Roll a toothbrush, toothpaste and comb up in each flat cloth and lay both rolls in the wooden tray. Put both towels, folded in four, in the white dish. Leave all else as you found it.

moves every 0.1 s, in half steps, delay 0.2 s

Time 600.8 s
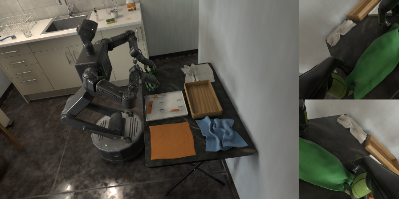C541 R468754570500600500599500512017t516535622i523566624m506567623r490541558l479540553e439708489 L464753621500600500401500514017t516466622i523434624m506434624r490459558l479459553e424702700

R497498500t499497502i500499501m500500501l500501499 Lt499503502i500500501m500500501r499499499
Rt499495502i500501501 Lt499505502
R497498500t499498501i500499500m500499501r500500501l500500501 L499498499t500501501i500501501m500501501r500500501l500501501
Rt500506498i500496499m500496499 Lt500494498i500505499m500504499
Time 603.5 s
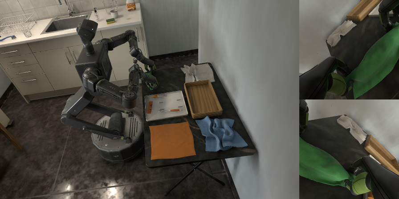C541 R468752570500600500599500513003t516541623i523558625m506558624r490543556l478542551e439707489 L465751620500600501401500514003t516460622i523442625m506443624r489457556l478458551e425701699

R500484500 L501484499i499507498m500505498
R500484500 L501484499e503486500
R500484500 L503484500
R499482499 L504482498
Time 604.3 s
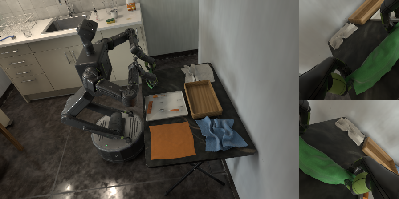C541 R468746570500600500599500513003t516541623i523558625m506558624r490543556l478542551e440704489 L466745620500600501401500514003t516460623i524442625m506442625r489457556l478458551e426697699

R501478499 L506480500t501489496
R501480499 L506480500t501488496m500506497
R500488500 L503486500
hold
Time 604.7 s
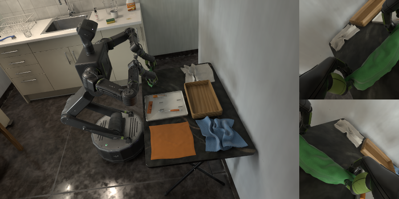C541 R469742570500600500599500513003t516541623i523558625m506558624r490543556l478542551e440701489 L468741620500600501401500514003t516460623i524442625m506443625r489457556l478458551e426695699

hold
hold
hold
hold
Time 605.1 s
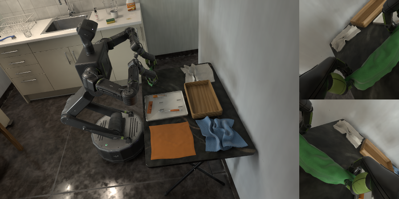C541 R469741570500600500599500513003t516541623i523558625m506558624r490543556l478542551e440701489 L468740620500600501401500514003t516460623i524442625m506443625r489457556l478458551e426695699

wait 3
R504484498500500497500e501488499 L504484498499500499500
R511472497e501478493 L511472497
R515468495501500496500 L515468495500500497500
R515470495 L517470497501500496500
R517472494500500497500 L518472495501500496500
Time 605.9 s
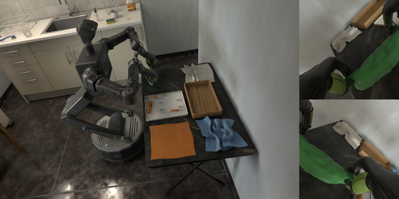C541 R471738570501600500599499513003t516541623i523558625m506558624r490543556l478542551e441698489 L470737620501600500401501514003t516460623i524442625m506443625r489457556l478458551e427693698

R520472494500500494500 L520472494498500496500
R521474495 L521474495498500496500
R521476495500500497500 L521478495501500496500
R522478494501500496500 L522480494501500496500m499507497
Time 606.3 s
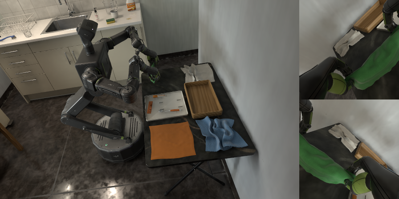C541 R475732568504600500599496512003t516541623i523558625m506558624r490543556l478542551e440695488 L475731619504600500401504514003t516460623i524442625m506443625r489457556l478458551e428691697

R524480492500500494500 L524480492500500494500
R525482491500500494500 L525480491500500494500
R528482491500500494500 L528480491500500494500e511490488
R529482489501500493500 L531482491500500494500e511490488
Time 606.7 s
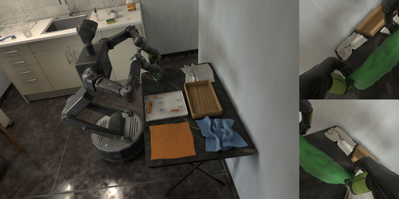C541 R481728567507600500599493512003t516541623i523558625m506558624r490543556l478542551e440694488 L480727618507600500401507514003t516460623i524442625m506443625r489457556l478458551e431690694

R531482488501500493500 L532484489501500493500e512492487
R534484488500500494500 L532484489500500492500
R535484486500500494500 L534484488
R536486488501500493500 L536486488500500494500
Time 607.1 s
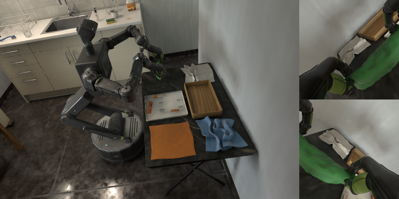C541 R488725565511599500599489513003t516541623i523558625m506558624r490543556l478542551e440693487 L487724615512599500402511514003t516460623i524442625m506443625r489457556l478458551e433688691

R538488486501500493500 L539488488500500494500
R538490486500500494500m500494498 L539490488500500494500
R538490486500500494500 L536490488500500494500
R524492492 L522492491500500494500
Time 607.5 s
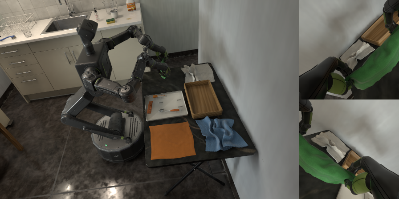C541 R497722562515599501598485513003t516541623i523558625m506558624r490543556l478542551e439693486 L496721613515599500402515514003t516460623i524442625m506443625r489457556l478458551e437688687

Rt501511496i499492497e500492500
hold
hold
hold
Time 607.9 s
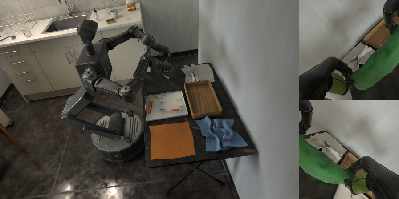C541 R501721561517599500598483513002t516541623i523558625m507558625r490543556l478542551e439692486 L501720611518598500403517514002t516460623i524442625m506443625r489457556l478458551e438688685

hold
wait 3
B500499500
hold
hold
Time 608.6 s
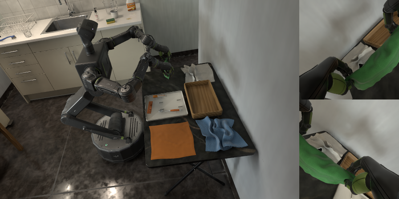C541 R501721561517598500598483513002t516541623i524558625m507558625r490543556l478542551e439692486 L500720611518598500403518514002t516460623i524442625m506443625r489457556l478458551e438688685

hold
L499498501 B500499500
hold
B501498500
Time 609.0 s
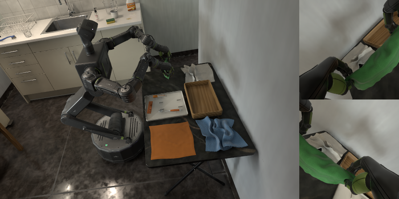C541 R501721560517598500598483513002t516541623i524558625m507558625r490543556l478542551e439692486 L501720611518598500403518514002t516460623i524442625m506443625r489457556l478458551e438688685

B501498500
B500497500
B500497500
B500497500
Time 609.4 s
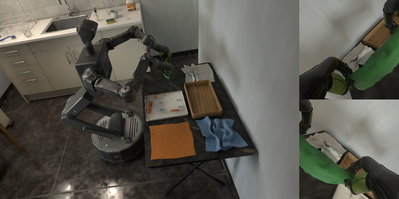C541 R502721559517599500598483513002t516541623i524558625m507558625r490543556l478542551e439692485 L501720610518598500403518514002t516460623i524442625m506443625r489457556l478458551e438688684

B500497500
B501496500
B501496500
B501496500
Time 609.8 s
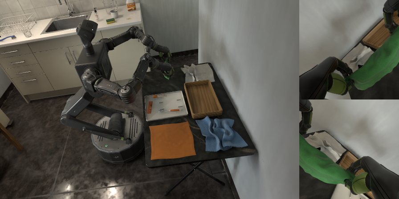C541 R502721558517598500598483513002t516541623i524558625m507558625r490543556l478542551e440692483 L501720608518598500403518514002t516460623i524442625m506443625r489457556l478458551e438688682

B500496500
B500496500
B501495500
B501495500
